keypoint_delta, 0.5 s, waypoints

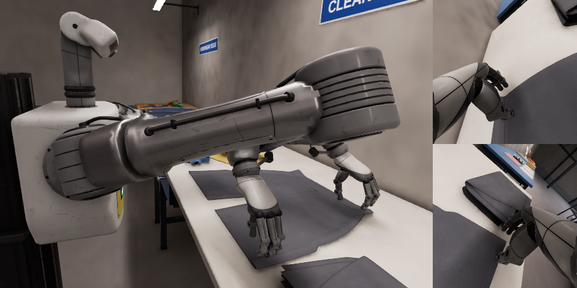R 115 354 523, 0 100 0, 37 0 -93, 54, tips 13 16 134, 25 86 136, 6 86 135, -11 87 131. L 430 353 740, 9 99 11, -74 -1 68, 54, tips 13 -16 134, 25 -86 136, 6 -86 135, -11 -87 131. Base. Camera 1227, 1 24 97, 100 -3 0

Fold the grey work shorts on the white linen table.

R500537501502500496498500504t500500500i500500500m500501500r500500500 L500537498506501496499500502t500500500i500500500m500499500r500500500 B500500500
